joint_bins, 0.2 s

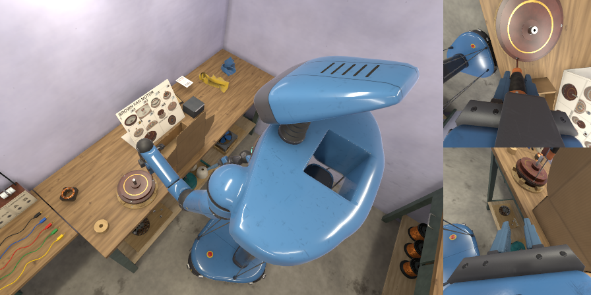R joints 6 -37 114 58 -54 61, 318 -89 128, 56 63 -55, 81 -26 52, 30. L joints -9 22 88 0 -109 81, 561 138 201, 3 -1 -100, 95 -31 3, 30. Torso joints 824. Base. Camera -8 502 1380, 25 -51 -83, -80 -58 11

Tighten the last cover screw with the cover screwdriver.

128 128 128 128 128 128 82 127 129 127 127 127 39 0 128 128 128 128
